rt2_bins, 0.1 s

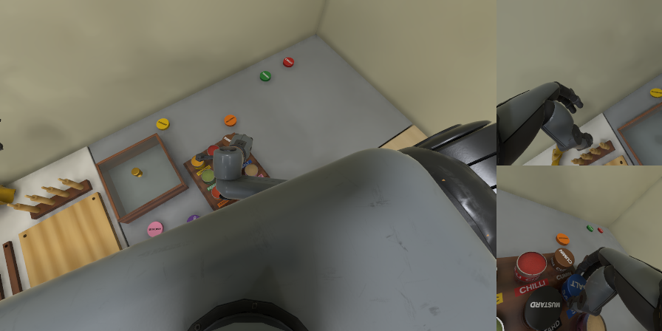R 400 -113 62, 2 -3 -100, 76 -65 3, 42, tips 16 16 124, 26 74 124, 6 75 124, -14 43 56. L 511 383 370, 1 -1 -100, -98 -19 -1, 53, tips 17 -12 124, 27 -81 125, 6 -81 125, -13 -41 66. Base. Head -23 69. Camera 99 -21 749, 34 -14 -93, -39 -92 0

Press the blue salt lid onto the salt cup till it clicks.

0 128 128 130 128 128 128 179 127 116 131 128 134 129 128 134 130 128 128 128 128 128 128 128 128 128 115 128 128 128 128 128 128 128 128 128 128 128 128 128 128 128 128 128
